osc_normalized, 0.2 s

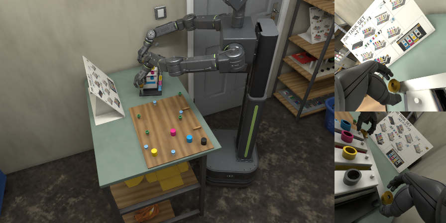R 668 -288 96, 0 0 -100, 74 67 0, 44, tips 12 11 104, 20 68 106, 6 68 106, -8 34 56, -18 33 50. L 638 0 97, 0 1 -100, -84 -55 -1, 44, tips 13 -11 105, 20 -68 106, 6 -67 106, -8 -34 55, -18 -33 50. Base. Camera 230 1324 1127, 13 -71 -69, -99 -11 -7

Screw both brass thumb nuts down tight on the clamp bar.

[0.006, -0.003, 0.002, 0.000, 0.000, 0.000, -0.10, 0.000, 0.000, 0.000, 0.000, 0.000, 0.000, 0.000, 0.000, 0.000, 0.000, 0.000, 0.000, 0.000, 0.000, 0.000, 0.000, 0.000, 0.000, 0.000, 0.000, 0.000, -0.10, 0.000, 0.000, 0.000, 0.000, 0.000, 0.000, 0.000, 0.000, 0.000, 0.000, 0.000, 0.000, 0.000, 0.000, 0.000, 0.000, 0.000, 0.000]
